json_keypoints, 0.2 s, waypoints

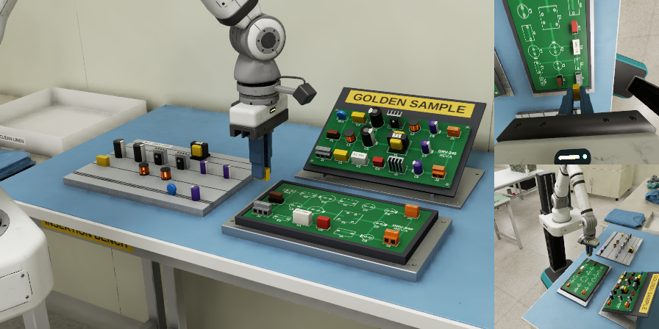R 540 -75 111, -1 1 -100, -92 -40 0, 11. Base. Camera -53 -915 553, 51 77 -39, 82 -57 -5
{"arm": {"points": [540.9, -76.4, 230.9, 554.0, -69.0, 110.8, 525.7, -81.5, 111.0]}, "base": [0.0, 0.0, 0.000]}

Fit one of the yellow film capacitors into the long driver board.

{"arm": {"points": [549.2, -109.1, 210.6, 557.7, -104.6, 90.6, 539.0, -112.8, 90.7]}, "base": [-0.3, 0.0, 0.000]}
